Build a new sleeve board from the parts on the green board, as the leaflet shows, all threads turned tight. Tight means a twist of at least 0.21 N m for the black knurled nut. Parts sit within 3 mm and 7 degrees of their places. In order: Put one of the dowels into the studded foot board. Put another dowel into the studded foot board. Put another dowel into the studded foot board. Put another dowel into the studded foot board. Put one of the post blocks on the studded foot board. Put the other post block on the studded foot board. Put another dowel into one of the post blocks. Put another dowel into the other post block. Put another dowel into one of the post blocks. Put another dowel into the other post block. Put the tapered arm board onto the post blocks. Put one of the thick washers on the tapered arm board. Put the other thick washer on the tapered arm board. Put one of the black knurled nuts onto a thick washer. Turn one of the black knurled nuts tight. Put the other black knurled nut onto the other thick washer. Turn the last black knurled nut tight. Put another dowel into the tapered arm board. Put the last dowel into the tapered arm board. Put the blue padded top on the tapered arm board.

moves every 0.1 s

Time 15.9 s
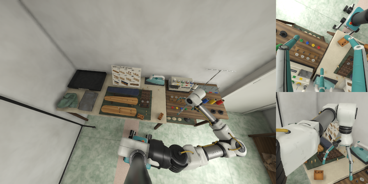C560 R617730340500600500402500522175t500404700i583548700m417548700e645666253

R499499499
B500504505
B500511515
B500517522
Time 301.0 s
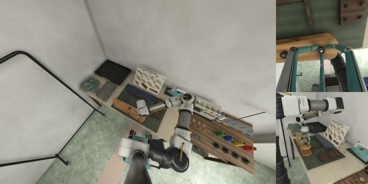C560 R508763331500600499548499413034t500477700i521511699m480512699e592656326

R499500499500437500500
R499499499500453500500
R499499499
hold
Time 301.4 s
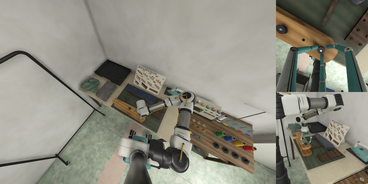C560 R508763331500600500589499454034t500477700i521511699m480512699e590652327

hold
hold
R498499499500500500500
Rt500505500i496498500m504497500
R497499499500501500500i491495500m509495500
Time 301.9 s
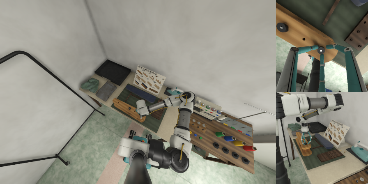C560 R508763331500600499590499456030t500479700i519510699m482511699e590652327

R497499498500503500500t500505500m504498500
R496500498500506500500t500500499i496498500m500499500
R497500498500512500500t500505498i497499498m505496498
R497500498500521500500t500511496i489494495m513491495
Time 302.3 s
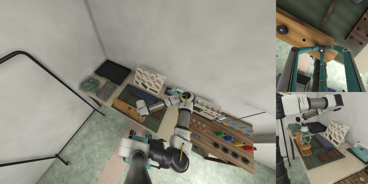C560 R507763331500600499585499448023t500481699i515508699m485510699e590652327

R498499499500529500500t500516495i480489492m520488492
R498499499500533500500t500512496i483491494m515489494
R498499499500535500500t500513496i481492493m513487494
R499499500500536499500t500515495i477493492m513484493e504507498
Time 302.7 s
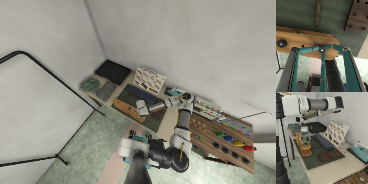C560 R507763331500600499560499420022t500482699i518504699m491513699e591656327

R499499500500537499500t500517495i473494491m513481493
R500499500500537499500t500518494i470496490m511478492
R498498499500533500500i473498491m512474491
R497498498501525500500i474501491m511472491
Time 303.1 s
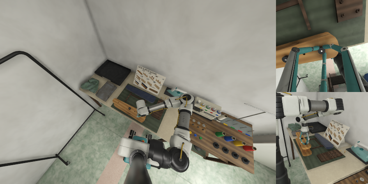C560 R507764331500600499524499403020t500483698i514500698m492516698e592659326

R496498498501518500500i475504492m509469491
R497498498500514500500t501517494i474506492
R498498498500513500500t501517494i473508492
R497498499500512500500
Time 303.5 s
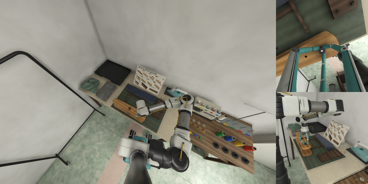C560 R507764331500600499507499400020t500483698i515500698m490514699e592660325

R497498499500516500500
R497498499500523500500
R497498498500527500500
R497498498501524500500
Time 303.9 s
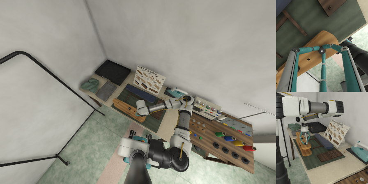C560 R507764331500600499482499402020t500484698i515500698m490514699e593662325

R497498499501518500500
R497498499500514500500
R497498499500513500500t501516495i472508492m512470490
R499499499500497500500
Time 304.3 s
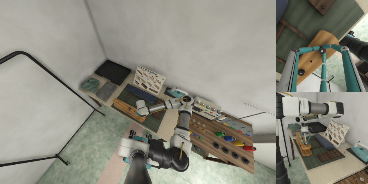C560 R507764331500600499467499406020t500484698i515499698m491515699e593664324

hold
Rt501516495
R498499499t501516495
Rt501516495
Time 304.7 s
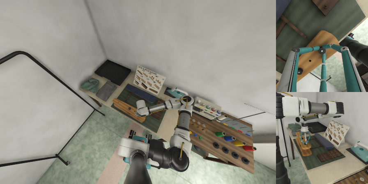C560 R507764331500600499474499403020t500484698i515499698m490514699e594664324

R498499499500497500500t501509497i485502496m508485495
R498499499500490500500t500501500i498500500m501498500
R498499499500477500500t500499500i501501500m499500500
R498499499501460500500t500498500m498500500
